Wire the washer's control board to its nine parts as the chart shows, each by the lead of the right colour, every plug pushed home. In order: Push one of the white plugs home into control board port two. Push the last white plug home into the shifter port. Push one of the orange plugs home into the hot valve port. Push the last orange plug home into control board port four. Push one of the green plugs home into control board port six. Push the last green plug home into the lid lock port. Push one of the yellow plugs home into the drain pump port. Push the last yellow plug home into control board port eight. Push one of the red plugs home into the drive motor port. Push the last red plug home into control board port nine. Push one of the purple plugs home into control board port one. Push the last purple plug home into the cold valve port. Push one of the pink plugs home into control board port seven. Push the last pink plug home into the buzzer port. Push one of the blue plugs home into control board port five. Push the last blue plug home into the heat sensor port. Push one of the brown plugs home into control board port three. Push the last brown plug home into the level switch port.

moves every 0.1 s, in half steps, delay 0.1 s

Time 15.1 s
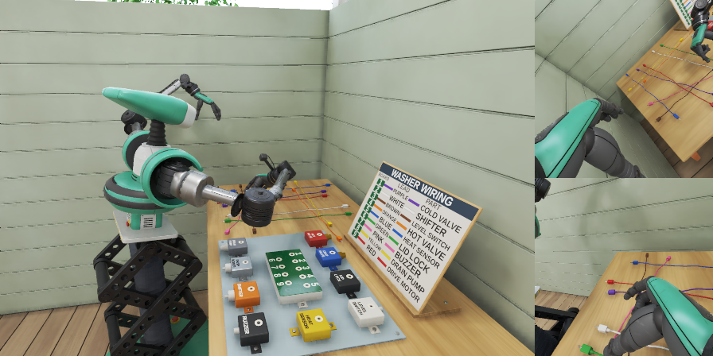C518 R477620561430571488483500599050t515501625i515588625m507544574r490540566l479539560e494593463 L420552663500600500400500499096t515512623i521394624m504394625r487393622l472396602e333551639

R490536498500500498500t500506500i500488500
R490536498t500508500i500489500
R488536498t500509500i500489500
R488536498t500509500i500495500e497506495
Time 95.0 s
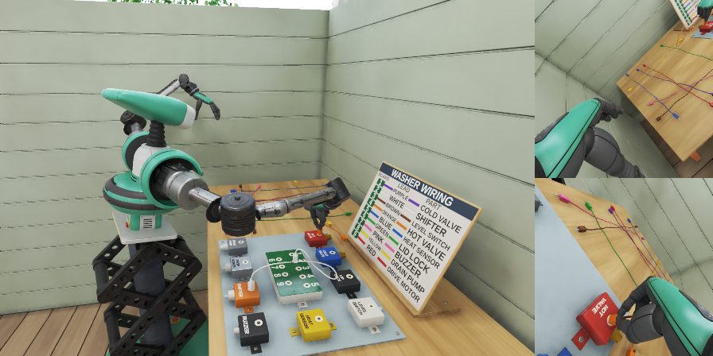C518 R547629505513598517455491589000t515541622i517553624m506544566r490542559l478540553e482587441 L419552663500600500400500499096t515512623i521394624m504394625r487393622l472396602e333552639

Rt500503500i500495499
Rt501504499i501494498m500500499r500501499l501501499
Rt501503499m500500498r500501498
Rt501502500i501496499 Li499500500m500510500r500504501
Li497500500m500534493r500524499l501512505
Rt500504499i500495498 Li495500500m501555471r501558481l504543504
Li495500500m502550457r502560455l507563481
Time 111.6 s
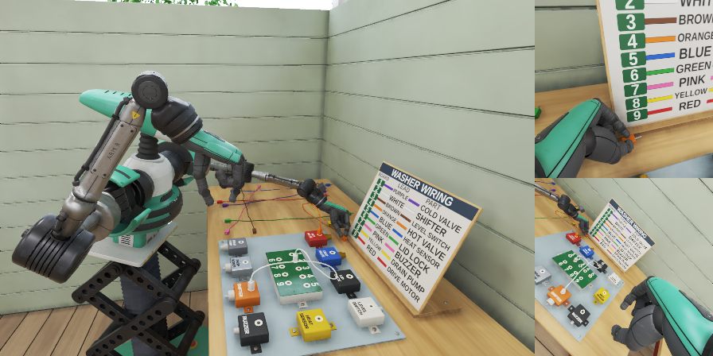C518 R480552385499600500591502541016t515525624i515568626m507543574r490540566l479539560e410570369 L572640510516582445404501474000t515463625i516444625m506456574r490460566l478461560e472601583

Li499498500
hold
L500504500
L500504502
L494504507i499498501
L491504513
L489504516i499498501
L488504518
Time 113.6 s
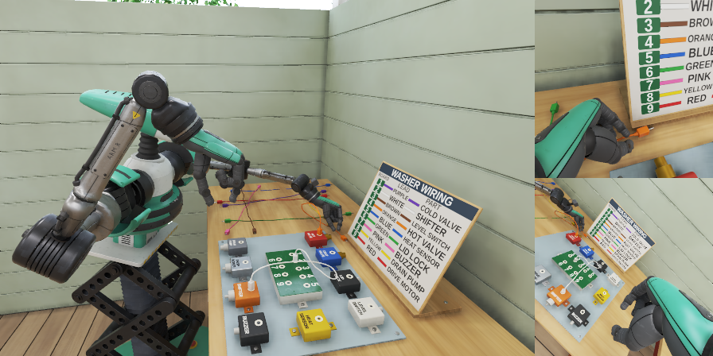C518 R480552385498600500591502541016t515525624i515568626m507543574r490540566l479539560e410570369 L567637518515582444403500474000t515463625i516443626m506456574r490460566l478461560e467600592

L498494500
L500498500
hold
hold
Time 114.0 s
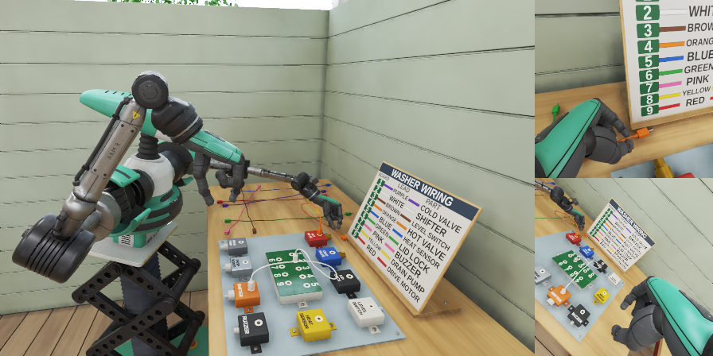C518 R480552385498600500591502541016t515525624i515568626m507543574r490540566l479539560e410570369 L567636518515582444403500474000t515463625i516443626m506456574r490460566l478461560e467600592

hold
L502500500t500506500i499494500
L504502499
L509506498500502500500
L513510498
L512512500500504500500
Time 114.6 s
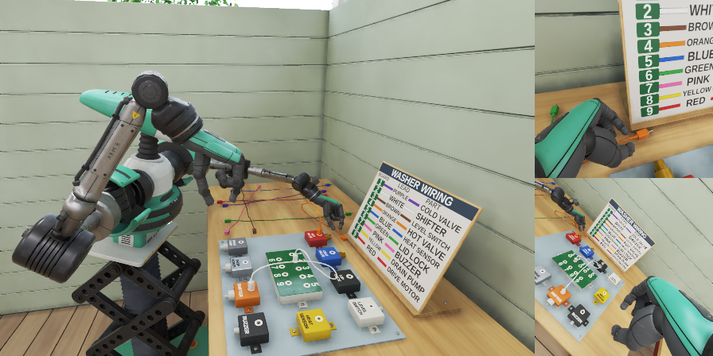C518 R480552385499600500591502541016t515525624i515568626m507543574r490540566l479539560e410570369 L568637518514582444403500475006t515469625i515438626m506456574r490460566l478461560e468600590

L511514498
L507516497500502500500
L505518497
L502516498
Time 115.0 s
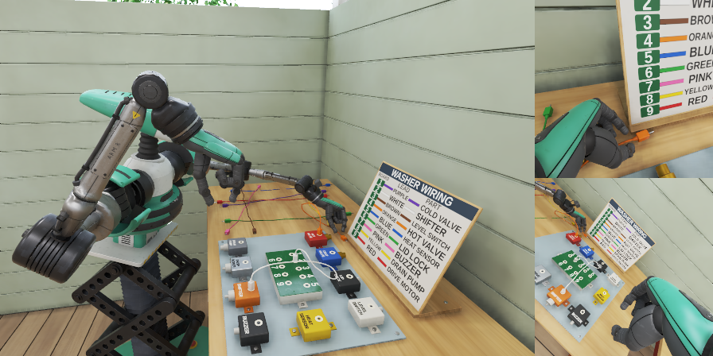C518 R480552385498600500591502541016t515525624i515568626m507543574r490540566l479539560e410570369 L570640518513582444403500477007t515469625i515438626m506456574r490460566l478461560e469601589

L500516498
L500512498
L500508500
hold
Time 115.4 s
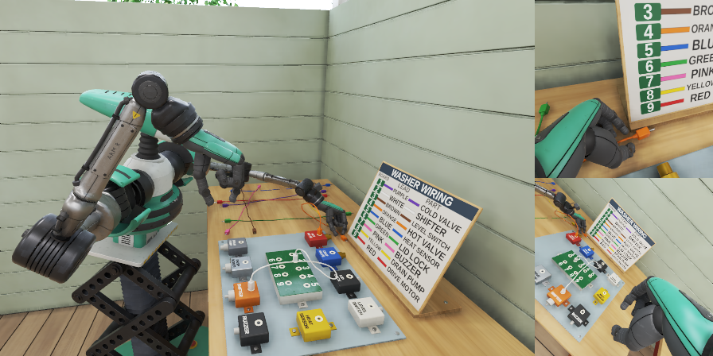C518 R480552385499600500591501541016t515525624i515568626m507543574r490540566l479539560e410569369 L570643517513582444403500477007t516469625i515438626m506456574r490460566l478461560e469602588

hold
Lt499497500i500503500
Lt499494500i501506500
hold
Lt499494500i501507500
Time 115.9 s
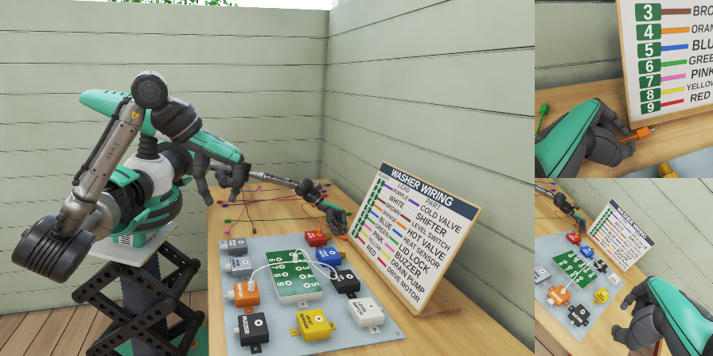C518 R480552385499600500591501541016t515525624i515568626m507543574r490540566l479539560e410570369 L570643517514582444403500477001t516466625i516442626m506456574r490460566l478461560e469602588

Lt499494500i501506500
Lt498494499i500506499
Lt498493499i501507498
L500504500t498491499i501506498
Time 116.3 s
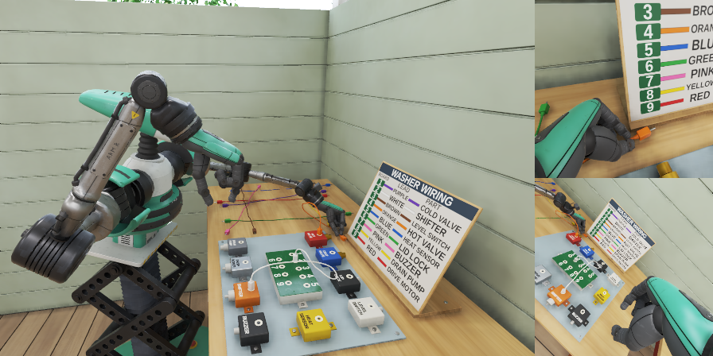C518 R480552385499600500591501541016t515525624i515568626m507543574r490540566l479539560e410570369 L570643517513582444403500477000t517463625i516447626m506456574r490460566l478461560e469602588

hold
Lt498494498i500502499
Lt499490496i501508497m500500499r500500499l501500499
Lt499485494i502513495m500500497r500500497l501500497
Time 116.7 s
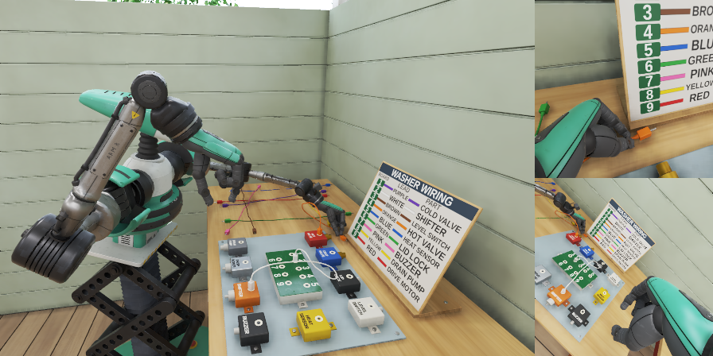C518 R480552385499600500591501541016t515525624i515568626m507543574r490540566l479539560e410570369 L570643517513582444403500477000t517461626i516447626m506456574r490460566l478461560e469602588

Lt500483493i503516494
L497504505m500500497r500500497
L494502511m500500497r500500497l501499497
L490500520t499482494m500500497
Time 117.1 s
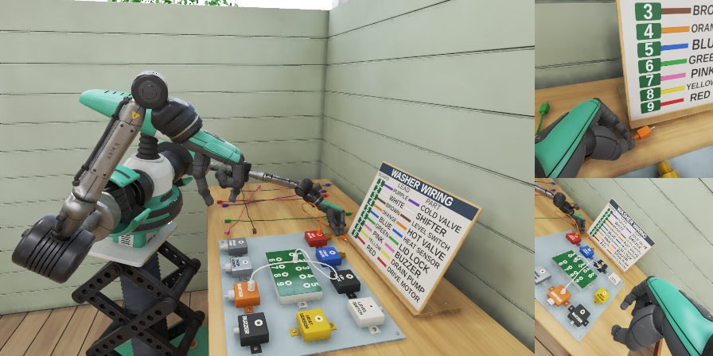C518 R480552385498600500591502541016t515525624i515568626m507543574r490540566l479539560e410570369 L569643518513582444403500477000t518462625i518449625m506456571r490460562l479461556e468602589

L484500527m500500497r500500497
L483500531m500500497r500500497l500500498
L482500529m500500497l500500498e484488527
L485500525m500500497r500499497l500500498
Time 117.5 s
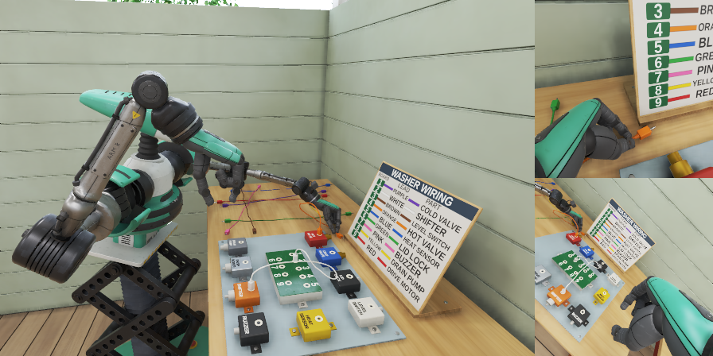C518 R480552385499600500591501541016t515525624i515568626m507543574r490540566l479539560e410570369 L566643523514582444403500477000t518462626i518448626m506456567r490460559l479460553e465601594

L488500520m500500497l500499498
L493502513t499484494i501512495
Lt498486495i500510496m500499498r500499499
Ll500499499
